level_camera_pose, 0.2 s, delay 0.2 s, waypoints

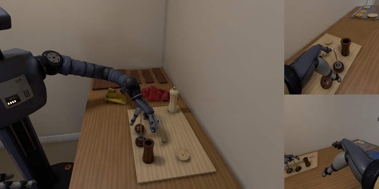R -280 366 228, 58 56 60, 81 -36 -46, 96, tips 15 -12 123, 21 106 124, 4 106 125, -13 107 122, -28 104 102. L -1 571 636, -16 91 -38, -91 1 40, 96, tips 15 12 123, 23 -103 125, 6 -106 125, -10 -40 66, -21 -39 60. Base. Camera 1537, 0 52 85, 100 1 0
R430592307558556560581464454096t500500500i500500500m500500500r500500500l500500500 L500643409484591462409501540096t500500500i500500500m500500500r500500500l500500500 B500500500

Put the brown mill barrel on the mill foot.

L500630408484591462409501540075t500486501i501510500m500511500l500500499
